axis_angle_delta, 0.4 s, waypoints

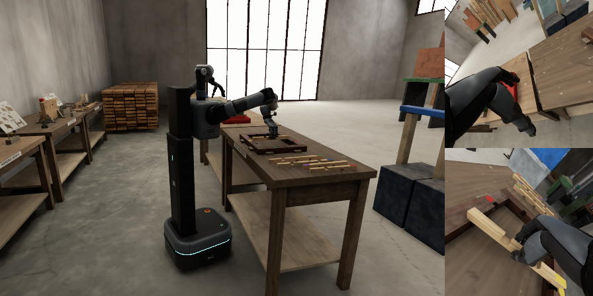R 531 -192 60, -1 -2 -100, -20 -98 2, 13, tips 17 30 124, 25 60 125, 6 60 124, -14 58 121. L 427 430 302, 0 0 -100, -100 0 0, 96, tips 17 13 122, 29 -106 123, 6 -107 125, -18 -107 121. Base. Camera -716 -1587 542, 48 82 -30, 86 -51 0

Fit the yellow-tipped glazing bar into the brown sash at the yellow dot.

right position: 0.2 0.2 -0.6; rotation: 0.02 -0.69 -0.73 1.1; gripper: 0.1; thumb: 0.1 1.5 -0.4; index: -0.1 -0.9 -0.3; middle: 0.0 -0.3 -0.1; ring: 0.0 -0.3 -0.1
left position: 0.0 0.0 0.0
base: 0.0 0.0 0.0
